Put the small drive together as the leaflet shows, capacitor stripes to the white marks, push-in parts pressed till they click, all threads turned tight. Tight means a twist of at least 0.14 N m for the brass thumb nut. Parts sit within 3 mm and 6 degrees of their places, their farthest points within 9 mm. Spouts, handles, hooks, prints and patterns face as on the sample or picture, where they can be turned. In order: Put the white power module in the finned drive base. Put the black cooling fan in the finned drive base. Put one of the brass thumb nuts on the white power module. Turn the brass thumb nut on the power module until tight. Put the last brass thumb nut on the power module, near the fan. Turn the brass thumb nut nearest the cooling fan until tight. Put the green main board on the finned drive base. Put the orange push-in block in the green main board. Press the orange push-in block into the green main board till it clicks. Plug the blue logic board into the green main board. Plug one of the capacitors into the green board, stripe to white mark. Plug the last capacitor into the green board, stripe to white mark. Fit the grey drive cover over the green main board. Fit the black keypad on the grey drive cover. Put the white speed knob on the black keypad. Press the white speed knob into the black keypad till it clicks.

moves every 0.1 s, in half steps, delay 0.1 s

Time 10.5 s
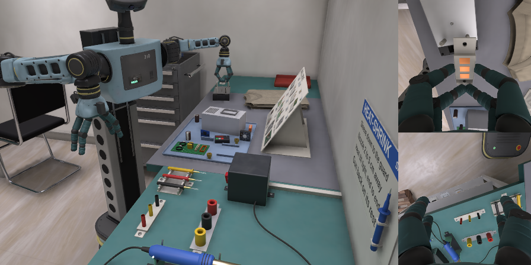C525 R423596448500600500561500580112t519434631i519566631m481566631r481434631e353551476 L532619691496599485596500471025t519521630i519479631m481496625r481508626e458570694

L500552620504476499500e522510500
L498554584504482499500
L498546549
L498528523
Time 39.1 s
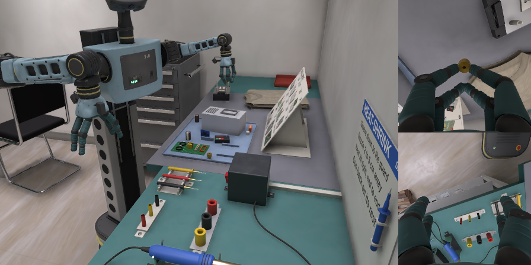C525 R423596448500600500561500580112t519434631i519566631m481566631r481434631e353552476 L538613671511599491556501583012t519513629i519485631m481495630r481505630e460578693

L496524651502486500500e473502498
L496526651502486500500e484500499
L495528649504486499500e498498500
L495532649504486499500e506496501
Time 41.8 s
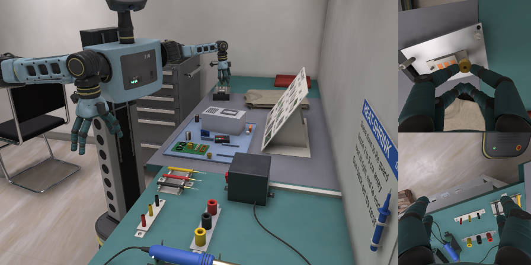C525 R423596448500600500561500580112t519434631i519566631m481566631r481434631e353552476 L538630723512599495541499591013t518515630i519486630m481495630r481505630e463578693

L500514498
L500518498
L498518498500506500500
L497514492500538500500
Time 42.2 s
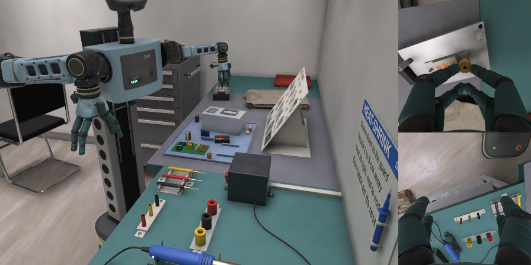C525 R423596448500600500561500580112t519434631i519566631m481566631r481434631e353552476 L538633723512599495542499591013t518515630i519486630m481495630r481505630e463579693

L492508489500576500500e508502501
L489502484500608500500t501485494i499523488m500521487r500479487e508498501
L485502484500622500500t501482492i499527485m500525484r500475484e510500500
L482502487500628500500t500479490i499531482m500529480r500471480e506492501
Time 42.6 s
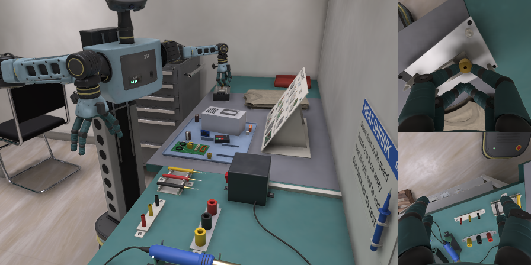C525 R423596448500600500561500580112t519434631i519566631m481566631r481434631e353552476 L537634721509599491573499568013t519515630i519486630m481495630r481505630e463579693

L478500490500630500500t500476488i499534478m500532476r500468476e509490503
L477500494500630500500t499474486i500538474m500535472r500465472e504488501
L475500498500630500500t500472484i500540469m500538467r500462467e504488501
L476500502500630500500e509488503
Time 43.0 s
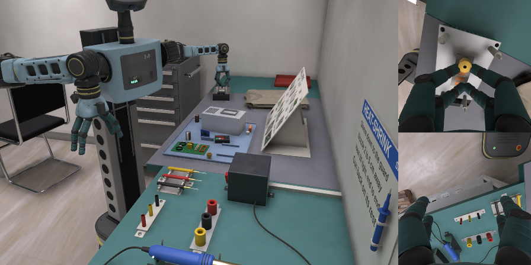C525 R423596448500600500561500580112t519434631i519566631m481566631r481434631e353552476 L533634720500599488600499496011t519514630i519486630m481495630r481505630e464577694

L477500506500630500500e504488501
L479500510500630500500e504486501
L482500513500628500500e504486501
L487500517500630500500e506488501
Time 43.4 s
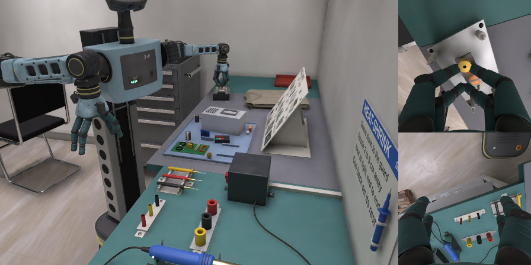C525 R423596448500600500561500580112t519434631i519566631m481566631r481434631e353552476 L530634721492599491573499432011t519514630i519486630m481495630r481505630e465575694

L491500518500622500500
L494500513500590500500
L499500508500552500500
L500500502
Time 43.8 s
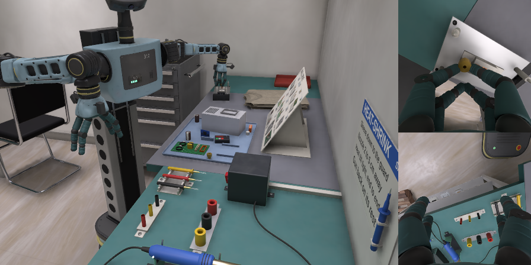C525 R423596448500600500561500580112t519434631i519566631m481566631r481434631e353552476 L528634724488599496528499404011t519514630i519486630m481495630r481505630e466573694

hold
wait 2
Lt500485494i500523488m500522487r500478487
Lt500499500i500501500m500499500r500499500
Lt500502500i500498500m500498500r500502500
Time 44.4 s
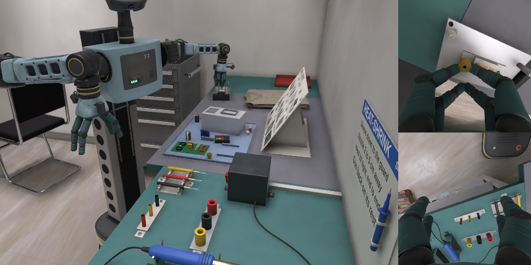C525 R423596448500600500561500580112t519434631i519566631m481566631r481434631e353552476 L528634724488599496525499403012t519514630i519486630m481495630r481505630e466573694

Lt500504500i500497500m500496500r500504500
Lt500505499i500497499m500497499r500504499
L500500500t500503500
Lt500499500
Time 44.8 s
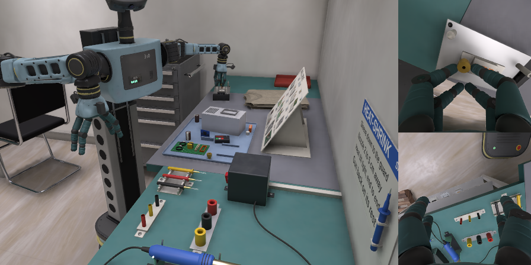C525 R423596448500600500561500580112t519434631i519566631m481566631r481434631e352552476 L529634724488599496525499403021t519519630i519481630m481491630r481509630e466573694

Lm500495500r500505500
Lt500502501i500499501m500489501r500510501
Lr500510501
Lt500504501i500498501r500508501
